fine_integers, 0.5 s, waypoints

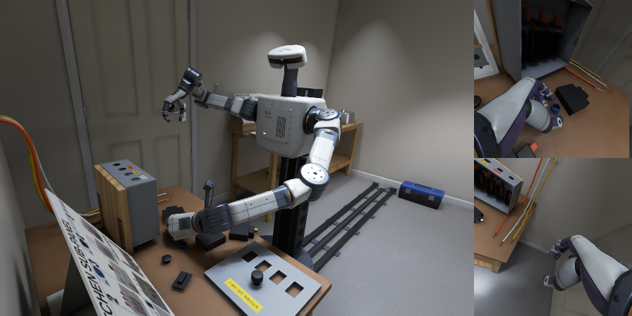R 450 -359 300, 0 0 -100, 98 -18 0, 42, tips 15 18 125, 23 76 126, 6 76 126, -10 40 66, -22 39 59. L 666 37 16, -39 -67 -63, -87 50 0, 25, tips 15 -19 124, 16 -75 125, 6 -44 74, -10 -40 66, -21 -39 60. Base. Camera 1026 665 497, -67 -68 -32, -72 69 4
45031,-35923,29961,24086,20131,6,4245,1480,1833,12471,2328,7578,12570,627,7577,12559,-1012,4009,6623,-2163,3922,5947,66612,3708,1567,11620,-20025,5516,2479,1508,-1929,12425,1556,-7459,12509,612,-4358,7430,-961,-4019,6624,-2139,-3903,5990,0,0,0

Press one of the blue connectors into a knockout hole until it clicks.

45060,-35926,29975,24121,20109,21,4250,1483,1794,12472,2324,7578,12568,624,7590,12562,-1016,4015,6593,-2084,3922,5910,66531,3594,1441,11617,-20021,5504,1758,1509,-2429,12424,1556,-7059,12509,607,-4389,7347,-964,-4013,6623,-2048,-3885,5974,-18,1,0
